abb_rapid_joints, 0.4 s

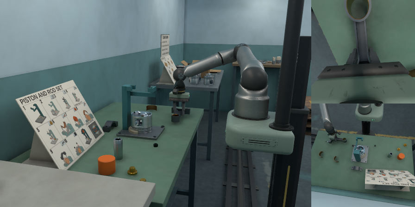R joints 88 74 73 113 -82 69 -69, 418 -287 813, -1 -2 -100, 100 0 -1, 37. Torso joints 522. Camera 128 1315 1269, 25 -94 -24, -96 -26 1
MoveAbsJ [87.8,74.1,72.6,112.6,-82.1,69.0,-68.7], vmax, fine, tool0;
g_MoveTo 36.7;
Set_torso [521.6];

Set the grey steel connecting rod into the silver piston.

MoveAbsJ [87.3,60.1,80.0,130.4,-84.9,74.4,-48.7], vmax, fine, tool0;
g_MoveTo 0.4;
Set_torso [522.8];
